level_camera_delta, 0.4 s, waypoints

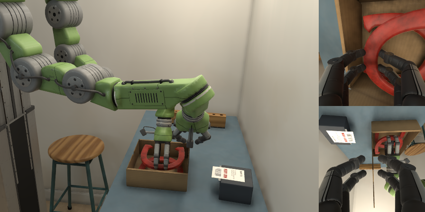R 110 404 838, 8 75 65, -99 -1 13, 25, tips 18 -21 146, 18 21 147, -18 21 147, -18 -21 147. L 24 605 986, -4 94 -34, 9 34 94, 23, tips 19 19 145, 18 -21 146, -18 -20 146, -18 19 146. Base. Camera 670, 1 35 94, 100 -3 0

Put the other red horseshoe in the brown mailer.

R499500500500500500501t500500500i500500500m500500500r500500500 L500532500500499499486t500497499i500505499m500505499r500494498 B500500500
